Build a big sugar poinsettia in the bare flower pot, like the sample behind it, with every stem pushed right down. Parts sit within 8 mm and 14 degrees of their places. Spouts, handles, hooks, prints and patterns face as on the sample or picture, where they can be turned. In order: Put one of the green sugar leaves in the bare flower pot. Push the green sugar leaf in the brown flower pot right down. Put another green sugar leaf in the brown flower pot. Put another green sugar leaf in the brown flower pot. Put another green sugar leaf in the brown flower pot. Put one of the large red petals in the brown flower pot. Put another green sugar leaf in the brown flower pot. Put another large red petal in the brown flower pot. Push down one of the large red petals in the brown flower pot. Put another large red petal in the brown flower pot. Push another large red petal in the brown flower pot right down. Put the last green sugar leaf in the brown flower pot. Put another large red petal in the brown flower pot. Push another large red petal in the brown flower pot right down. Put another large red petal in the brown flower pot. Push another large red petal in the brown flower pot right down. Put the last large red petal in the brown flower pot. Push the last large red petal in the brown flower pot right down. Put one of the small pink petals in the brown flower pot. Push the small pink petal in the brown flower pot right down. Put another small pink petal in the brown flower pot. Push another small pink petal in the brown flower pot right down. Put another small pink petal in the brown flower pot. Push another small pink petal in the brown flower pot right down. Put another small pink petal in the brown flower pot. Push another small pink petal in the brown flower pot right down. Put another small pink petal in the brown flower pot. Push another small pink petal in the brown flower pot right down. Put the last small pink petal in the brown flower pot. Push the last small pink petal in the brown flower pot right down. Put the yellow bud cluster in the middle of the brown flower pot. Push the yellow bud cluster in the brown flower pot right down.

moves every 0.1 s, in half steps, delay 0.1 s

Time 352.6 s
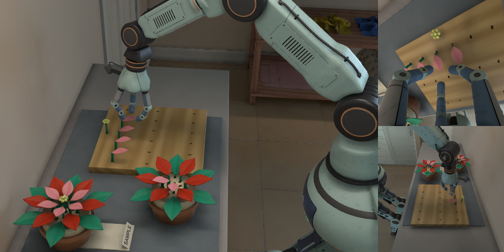C536 R463714563487599493588515545036t500474646i522513646m478513646e538610531

R483510541499564502500
R488512528501546503500
R494512517502530501500
R497508508
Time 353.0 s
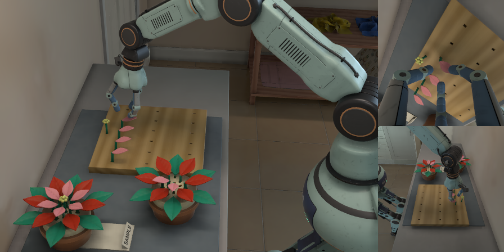C536 R459716572484599500599516500036t500474646i522513646m478513646e536614534

R499502504500504500500
hold
R500500500
R498502499
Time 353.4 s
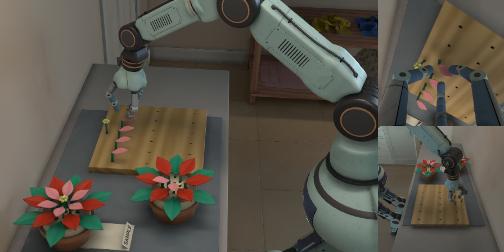C536 R459717573484599501599516494036t500474646i522513646m478513646e535615535

R498510499500496500500
R498520499500494500500
R497526501500494500500
R497526501
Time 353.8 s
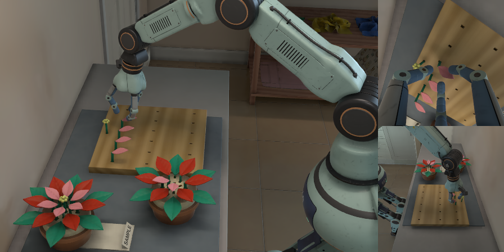C536 R458720573484599501599516496036t500474646i522513646m478513646e535616535

R498520499
R498512499
R498506499
hold
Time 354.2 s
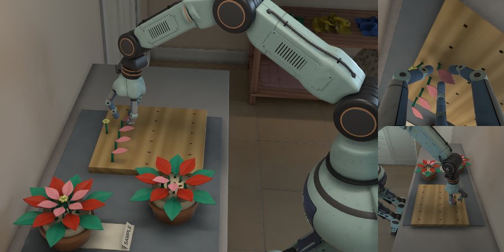C536 R458724573484599500599516497036t500474646i522513646m478513646e533619536

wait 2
Rt500502501i498499501m502499501
hold
Rt500502501
Rt500502501i497498500m502498500
Rt500502501m503498500
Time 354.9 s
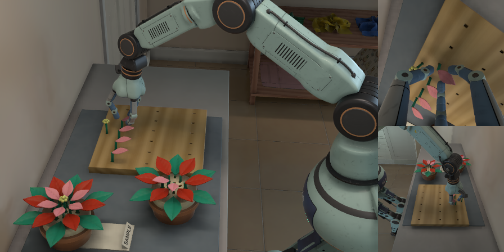C536 R458724573484599500599516497033t500476647i521512647m479512647e533619536

Rt500502501
Rt500502501i497498499m504498499
Rt500503500i495498498m505498498
Rt500504499
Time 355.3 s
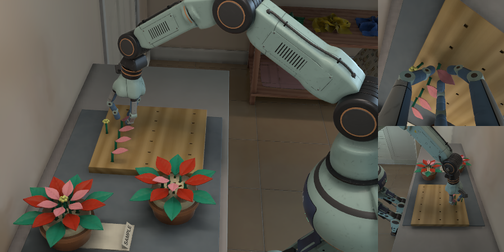C536 R458724573484599500599516497028t500478649i520511647m481511647e533619536

Rt500504499i495499498
Rt500504499i495500498m505500498
Rt500504500i495501499
hold
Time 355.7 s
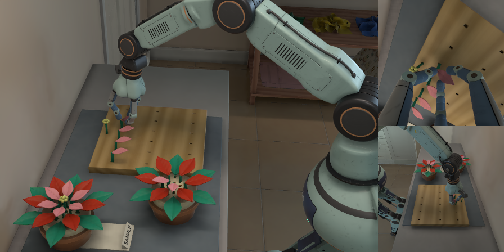C536 R458724573484599500599516497024t500483648i519510646m482510647e533619536

R499500502
hold
R499498502
R498496499
